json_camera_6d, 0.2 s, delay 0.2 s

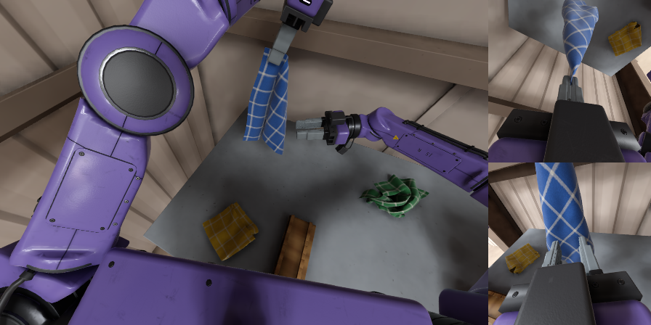R 173 -101 534, -97 2 23, 11 -83 55, 34. L 68 -227 368, -29 46 84, -20 83 -52, 2. Base. Head 9 56. Camera 601, 0 -56 -83
{"right": {"position": [0.173, -0.101, 0.534], "rotation": [-0.205, -0.561, -0.802, 0.113, -0.828, 0.550], "gripper": 0.034}, "left": {"position": [0.068, -0.227, 0.368], "rotation": [0.936, 0.318, 0.150, -0.198, 0.829, -0.523], "gripper": 0.002}, "base": [0.000, 0.000, 0.000], "head": [0.151, 0.978]}

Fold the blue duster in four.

{"right": {"position": [0.173, -0.101, 0.534], "rotation": [-0.205, -0.561, -0.802, 0.113, -0.828, 0.550], "gripper": 0.034}, "left": {"position": [0.068, -0.227, 0.368], "rotation": [0.936, 0.318, 0.151, -0.198, 0.829, -0.523], "gripper": 0.003}, "base": [0.000, 0.000, 0.000], "head": [0.151, 0.976]}
